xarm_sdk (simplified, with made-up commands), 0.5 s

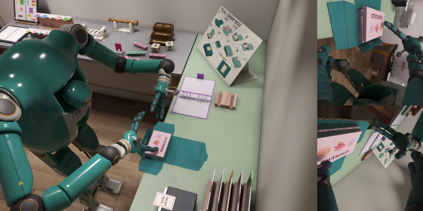R 433 15 105, 30 87 -38, -52 49 70, 126, tips 0 -82 141, 12 81 143, -12 81 143. L 423 146 77, 0 -86 -51, -1 -51 86, 126, tips 0 79 143, 12 -79 144, -12 -78 144. Base. Camera 719 -611 989, -24 64 -73, 95 30 -5
right.set_servo_cartesian([432.9, 15.3, 104.9, 118.8, 36.9, 179.3])
right.set_gripper_position(850)
right.move_thumb(0.0, -82.2, 141.4)
right.move_index(11.5, 81.3, 142.9)
right.move_middle(-11.5, 81.2, 143.1)
left.set_servo_cartesian([422.7, 145.5, 77.4, 120.6, -0.2, -0.2])
left.set_gripper_position(850)
left.move_thumb(0.0, 79.4, 143.2)
left.move_index(11.5, -79.0, 144.4)
left.move_middle(-11.5, -78.3, 144.4)
base.move(0.0, 0.0, 0.0)

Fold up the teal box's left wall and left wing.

right.set_servo_cartesian([432.0, 15.1, 90.5, 118.8, 36.9, 179.3])
right.move_thumb(0.0, -82.3, 141.4)
right.move_index(11.5, 81.3, 143.0)
right.move_middle(-11.5, 81.0, 143.4)
left.set_servo_cartesian([422.3, 139.2, 64.7, 115.8, 0.3, 0.6])
left.move_thumb(0.0, 79.7, 143.1)
left.move_index(11.5, -78.9, 144.5)
left.move_middle(-11.5, -78.2, 144.5)
base.move(-0.1, 0.0, 0.0)
